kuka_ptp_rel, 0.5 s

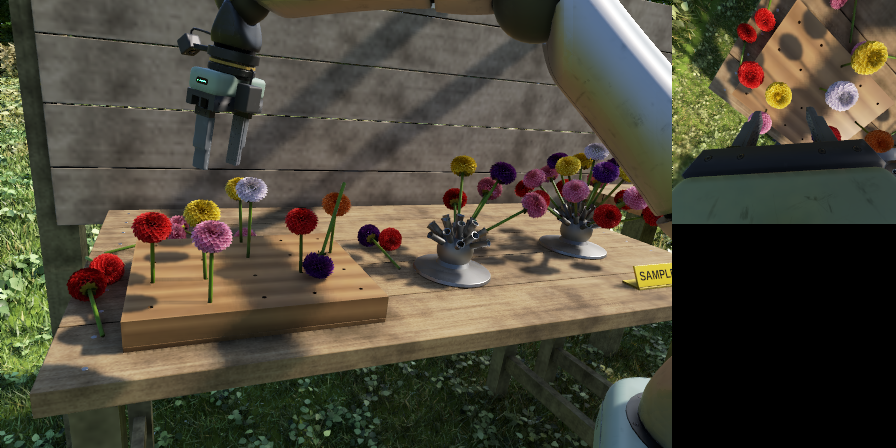R joints 9 39 28 62 -16 74 8, 688 77 230, 14 6 -99, 13 -99 -5, 63. Torso joints 422. Base. Camera 205 537 349, 49 -82 -30, -84 -53 8

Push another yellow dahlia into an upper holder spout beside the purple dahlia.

PTP_REL {A1 -3.78, A2 2.59, A3 -0.90, A4 -3.37, A5 -3.38, A6 1.83, A7 -1.23}
